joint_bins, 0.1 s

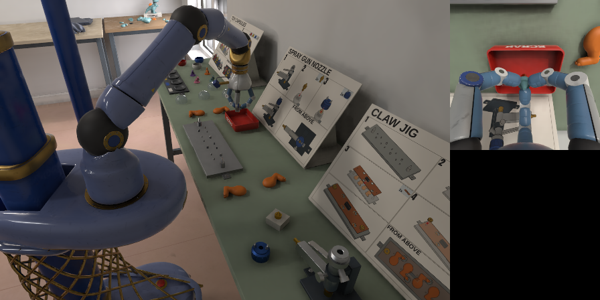R joints -48 50 19 69 -16 64 -15, 361 494 64, 0 -1 -100, 12 99 -1, 13, tips 0 -16 131, 12 7 131, -12 7 131. Torso joints 478. Base. Camera 391 -610 605, -6 83 -55, 100 7 -1

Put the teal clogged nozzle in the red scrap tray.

128 131 127 129 127 124 129 0 128 128 128 128 128 128 128 128 128 128 128 128 128
